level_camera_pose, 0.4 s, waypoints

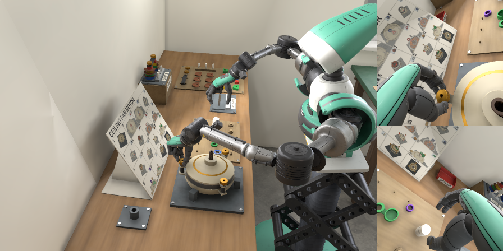R 162 775 1489, 0 100 -1, -100 0 9, 56, tips 15 11 124, 24 82 125, 7 82 126, -10 40 66, -21 39 60. L 3 823 1104, 1 100 -1, 53 -2 -85, 19, tips 13 -30 124, 23 -65 125, 6 -64 125, -10 -40 61, -20 -39 55. Base. Camera 926, 2 52 85, 100 -3 0
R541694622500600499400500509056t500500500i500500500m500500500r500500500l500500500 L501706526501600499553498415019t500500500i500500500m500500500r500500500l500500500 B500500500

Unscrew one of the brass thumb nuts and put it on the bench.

R541694622500600499400500510056r500500499 L501705526500600499596499471005t505484495i499510497m500508497r500500497l500499497 B500501500
